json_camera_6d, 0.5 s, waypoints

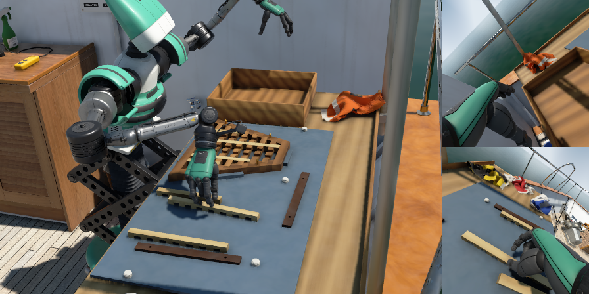R -24 140 1362, 19 89 42, -36 46 -81, 2, tips 16 35 125, 21 68 125, 6 34 76, -12 69 122, -19 33 63. L 219 -464 2026, 5 88 48, -95 -11 30, 96, tips 15 12 123, 21 -106 124, 4 -106 125, -12 -107 122, -28 -104 102. Base. Camera 1677, -6 -88 -48
{"right": {"position": [-0.024, 0.140, 1.362], "rotation": [0.913, 0.000, -0.408, -0.362, 0.461, -0.810], "gripper": 0.002, "thumb": [0.016, 0.035, 0.125], "index": [0.021, 0.068, 0.125], "middle": [0.006, 0.034, 0.076], "ring": [-0.012, 0.069, 0.122], "little": [-0.019, 0.033, 0.063]}, "left": {"position": [0.219, -0.464, 2.026], "rotation": [-0.318, 0.469, -0.824, -0.947, -0.107, 0.304], "gripper": 0.096, "thumb": [0.015, 0.012, 0.123], "index": [0.021, -0.106, 0.124], "middle": [0.004, -0.106, 0.125], "ring": [-0.012, -0.107, 0.122], "little": [-0.028, -0.104, 0.102]}, "base": [0.000, 0.000, 0.000]}

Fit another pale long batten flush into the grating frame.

{"right": {"position": [-0.023, 0.140, 1.362], "rotation": [0.913, -0.002, -0.407, -0.360, 0.461, -0.811], "gripper": 0.006, "thumb": [0.015, 0.031, 0.124], "index": [0.021, 0.068, 0.125], "middle": [0.006, 0.034, 0.076], "ring": [-0.012, 0.069, 0.122], "little": [-0.019, 0.033, 0.063]}, "left": {"position": [0.219, -0.464, 2.027], "rotation": [-0.318, 0.469, -0.824, -0.947, -0.107, 0.304], "gripper": 0.096, "thumb": [0.015, 0.012, 0.123], "index": [0.021, -0.106, 0.124], "middle": [0.004, -0.106, 0.125], "ring": [-0.012, -0.107, 0.122], "little": [-0.028, -0.104, 0.102]}, "base": [0.000, 0.000, 0.000]}
